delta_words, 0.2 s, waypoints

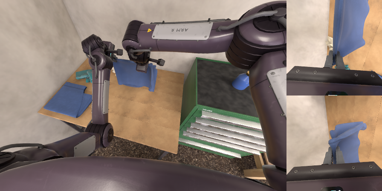R 15 404 500, 16 77 62, -19 64 -74, 9. L -166 404 547, 16 77 62, -19 64 -74, 8. Base. Head 6 54. Camera 1513, 0 81 58, 100 0 0

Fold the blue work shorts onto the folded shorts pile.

R left 2 tipnear 1 close 3 L left 3 tipnear 1 close 1 B501573499 E500500
